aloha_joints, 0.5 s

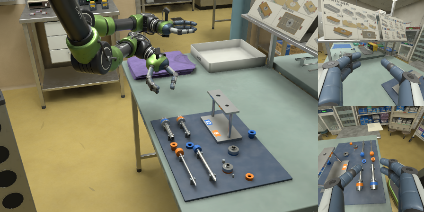R joints -42 21 63 -66 -100 -149, 476 -86 188, -24 -83 -50, -96 27 0, 41, tips 0 -30 145, 12 29 147, -12 29 147. L joints 9 28 56 90 -93 -7, 733 103 318, 72 -70 0, -70 -72 0, 45, tips 0 32 145, 12 -31 146, -12 -31 146. Torso joints 815. Base. Camera -81 -1025 735, 43 75 -50, 86 -51 -2
[0.160, 0.490, 0.973, 1.564, -1.630, -0.114, 0.36, 0.000, 0.032, 0.145, 0.012, -0.031, 0.146, -0.012, -0.031, 0.146, -0.731, 0.371, 1.105, -1.151, -1.753, -2.602, 0.33, 0.000, -0.030, 0.145, 0.012, 0.029, 0.147, -0.012, 0.029, 0.147, 0.815, 0.000, 0.000, 0.000]

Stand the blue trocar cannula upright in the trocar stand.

[0.159, 0.494, 0.945, 1.563, -1.628, -0.137, 0.36, 0.000, 0.031, 0.146, 0.012, -0.031, 0.146, -0.012, -0.031, 0.146, -0.732, 0.376, 1.077, -1.146, -1.745, -2.582, 0.33, 0.000, -0.030, 0.145, 0.012, 0.029, 0.147, -0.012, 0.029, 0.147, 0.763, 0.000, 0.000, 0.000]
